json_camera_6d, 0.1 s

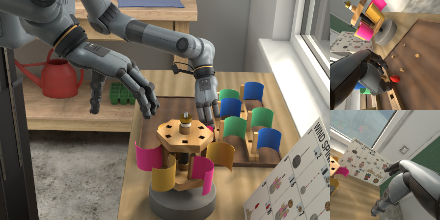R -78 -7 937, 19 90 40, 94 -4 -35, 96, tips 17 -13 122, 29 106 123, 6 107 125, -18 107 121. L 129 40 1521, 23 88 42, 5 -44 90, 35, tips 17 -20 123, 26 -76 125, 6 -67 123, -13 -40 63. Base. Camera 812, 2 -88 -47
{"right": {"position": [-0.078, -0.007, 0.937], "rotation": [0.299, -0.438, 0.848, 0.935, -0.042, -0.351], "gripper": 0.096, "thumb": [0.017, -0.013, 0.122], "index": [0.029, 0.106, 0.123], "middle": [0.006, 0.107, 0.125], "ring": [-0.018, 0.107, 0.121]}, "left": {"position": [0.129, 0.040, 1.521], "rotation": [-0.972, 0.183, 0.149, 0.054, -0.439, 0.897], "gripper": 0.035, "thumb": [0.017, -0.020, 0.123], "index": [0.026, -0.076, 0.125], "middle": [0.006, -0.067, 0.123], "ring": [-0.013, -0.040, 0.063]}, "base": [0.000, 0.000, 0.000]}

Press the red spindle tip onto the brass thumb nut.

{"right": {"position": [-0.078, -0.006, 0.937], "rotation": [0.299, -0.438, 0.848, 0.935, -0.042, -0.351], "gripper": 0.096, "thumb": [0.017, -0.013, 0.122], "index": [0.029, 0.106, 0.124], "middle": [0.006, 0.107, 0.125], "ring": [-0.018, 0.107, 0.121]}, "left": {"position": [0.129, 0.040, 1.521], "rotation": [-0.972, 0.183, 0.149, 0.054, -0.439, 0.897], "gripper": 0.036, "thumb": [0.017, -0.020, 0.123], "index": [0.026, -0.073, 0.125], "middle": [0.006, -0.072, 0.124], "ring": [-0.013, -0.040, 0.066]}, "base": [0.000, 0.000, 0.000]}
